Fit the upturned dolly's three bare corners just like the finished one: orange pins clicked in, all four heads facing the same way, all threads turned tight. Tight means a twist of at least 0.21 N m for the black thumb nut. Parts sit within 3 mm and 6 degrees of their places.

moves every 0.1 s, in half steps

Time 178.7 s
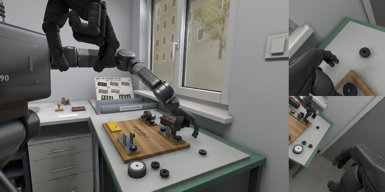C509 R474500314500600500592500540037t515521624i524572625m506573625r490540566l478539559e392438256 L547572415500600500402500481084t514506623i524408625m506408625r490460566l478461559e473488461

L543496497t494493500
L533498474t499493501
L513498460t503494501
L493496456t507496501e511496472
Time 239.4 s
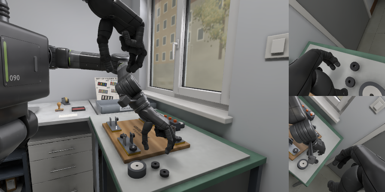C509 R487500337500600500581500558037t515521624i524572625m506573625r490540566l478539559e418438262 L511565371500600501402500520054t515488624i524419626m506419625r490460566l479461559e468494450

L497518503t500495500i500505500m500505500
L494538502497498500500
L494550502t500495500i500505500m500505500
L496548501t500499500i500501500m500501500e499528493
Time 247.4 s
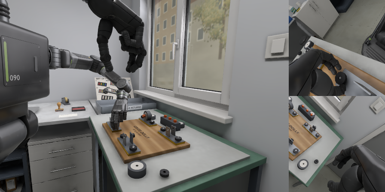C509 R486500337500600500581500558037t515521624i524572625m506573625r490540566l478539559e418438262 L465572438499600498507502600036t515480624i524427625m506431625r490459557l478459552e418491508

L495500485502500499500t500522499i500483500m500481500r500501504l501502505
L497500487503500497500t500515500i500485500m500483500r500500503l500500503
L495502488t500506501i500491500r500500502l500500503
L495500488r500500502l500500502
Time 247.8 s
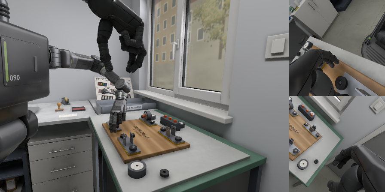C509 R486500337500600500581500558037t515521624i524572625m506573625r490540566l478539559e418438262 L464572436500600500507500600077t515500624i524408625m506409625r490460562l478460557e419491508

L498500491r500500502
Lt500499500r500500502
Lr500500502l501500501
Lr500500502
hold
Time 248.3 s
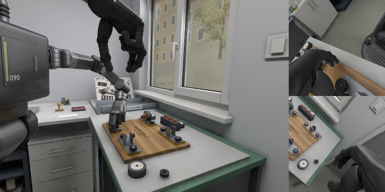C509 R486500337500600500581500558037t515521624i524572625m506573625r490540566l478539559e418438262 L464573435500600500507500600076t515499625i524408625m506408625r490460566l479460559e419491507

L498496494502500499500l500501501
L500494487
L514496480
L526498475499502498500
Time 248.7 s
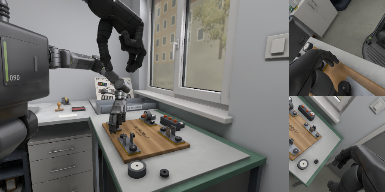C509 R486500337500600500581500558037t515521624i524572625m506573625r490540566l478539559e418438262 L465572432501600501507499600080t516502624i524408625m506408625r490460566l479461560e421491507

L520498465e538494483
L504498459500500500500t499495501
L483498462t500493501
L465498472t502492501
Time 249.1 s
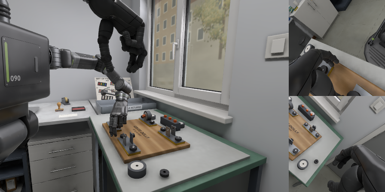C509 R487500337500600500581500558037t515521624i524572625m506573625r490540566l478539559e418439262 L466572425501600501508499600079t510501624i524408625m506408625r490460566l479461560e427490504

L455498494t505492501
L456500517t508496501
L470500536t508501500
L490502543t507506500
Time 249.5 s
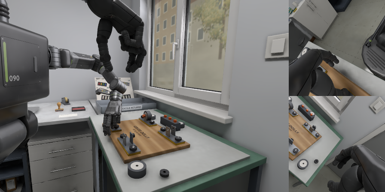C509 R486500337500600500581500558037t515521624i524572625m506573625r490540566l478539559e418439262 L459572428501600500508499600065t518487625i524408625m506408625r490460566l479461560e422491506

L514502541t503510500
L533500527t499512499
L542500506t495512499
L542498485t492509499
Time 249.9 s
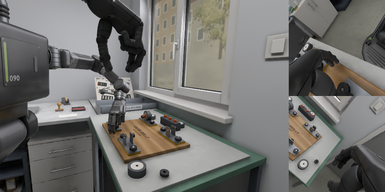C509 R486500337500600500581500558037t515521624i524572625m506573625r490540566l478539559e418439262 L465572432501600500507500600082t523504624i524408625m506408625r490460566l479461560e421491507

L528498468t490503499e540494482
L507498459t491497500e534490484
L483498462t494494500
L465498472t498493501
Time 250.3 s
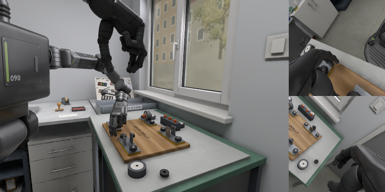C509 R487500337500600500581500558037t515521624i524572625m506573625r490540566l478539559e418438262 L466572425501600501508499600081t508504623i524408625m506408625r490460566l479461560e428490504

L455498494t502493501
L455498515t507495501
L469500535t512499501
L488502545t515506501
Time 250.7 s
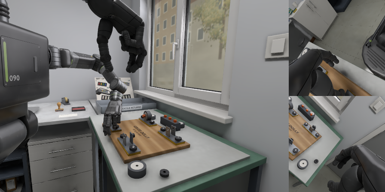C509 R486500337500600500581500558037t515521624i524572625m506573625r490540566l478539559e418438262 L459572428501600500509500600062t512484624i524408625m506408625r490460566l479461560e422490506

L511504543t511513501
L533502532t505519500
L543500510t498517499
L542500488t494512499
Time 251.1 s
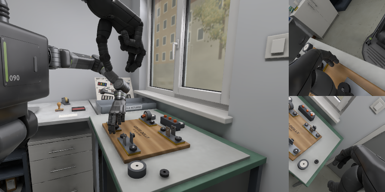C509 R486500338500600500581500558037t515521624i524572625m506573625r490540566l478539559e418438262 L465572432501600500507500600082t524504624i524408625m506408625r490460566l479461560e421491507

L525500468t492505499
L507498459t491499500e534492484
L483498462t492494501
L464498470t497491501
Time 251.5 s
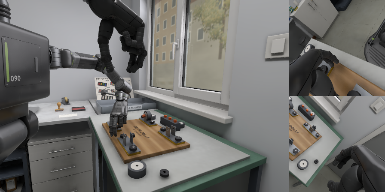C509 R487500337500600500581500558037t515521624i524572625m506573625r490540566l478539559e418439262 L466572425501600501508499600085t508508623i524408625m506408625r490460566l479461560e428490504

L454498492t503491501
L456498514t509491502
L468500533t515495502
L481502543t520502502
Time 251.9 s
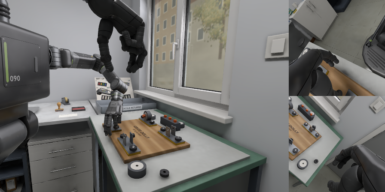C509 R487500336500600500581500558037t515521624i524572625m506573625r490540566l478539559e418439262 L460572427502600500509500600061t507483624i524408625m506408625r490460566l479461560e423490506

L505504543t520512501
L527504537t513520500
L529502531t503522499
L517500523t498517499
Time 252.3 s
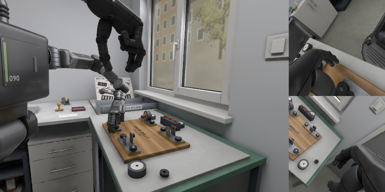C509 R486500337500600500581500558037t515521624i524572625m506573625r490540566l478539559e418439262 L463572434501600500508500600079t525501624i524408625m506408625r490460566l479461560e420490507

L505500512t493508499
Lt491498501
Lt492494501
Lt495494501
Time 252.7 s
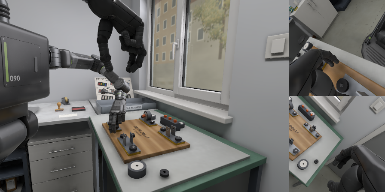C509 R486500337500600500581500558037t515521624i524572625m506573625r490540566l478539559e418439262 L464572435501600500508499600079t516501624i524408625m506408625r490460566l479461560e419491508

hold
hold
L499498493498500501500
L501498486
L513498478
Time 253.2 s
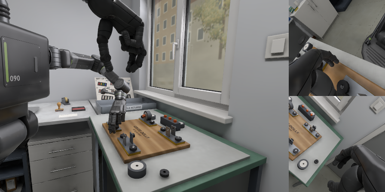C509 R486500337500600500581500558037t515521624i524572625m506573625r490540566l478539559e418439262 L464572434500600500508500600078t515500624i524408625m506408625r490460566l479461560e420491507

L525498473
L520498465t499496500e540492482
L504498459t499494501
L483496462t500492501
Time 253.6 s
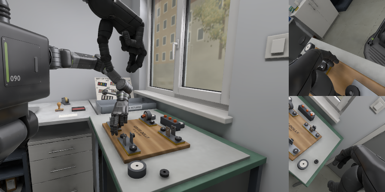C509 R487500337500600500581500558037t515521624i524572625m506573625r490540566l478539559e418439262 L467572428500600500508500600081t512504623i524408625m506408625r490460566l479461560e427490504

L465498472t503491501
L456498495t506492501
L458500515t508496501
L472500535t509501501
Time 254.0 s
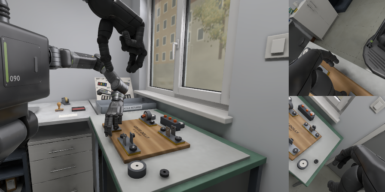C509 R487500337500600500581500558037t515521624i524572625m506573625r490540566l478539559e418439262 L460572425501600500508500600068t513491625i524408625m506408625r490460566l479461560e424490505

L493500543t507505500
L516500539t504509500
L532500531t499511499
L528500523t496511499
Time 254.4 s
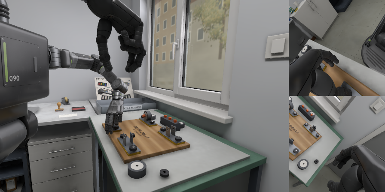C509 R486500337500600500581500558037t515521624i524572625m506573625r490540566l478539559e418439262 L461572432500600500508500600072t524494625i524408625m506408625r490460566l479461560e420490507

L516498518500500500500t492509499
L503498510t492505499
Lt496499500
Lt498497500
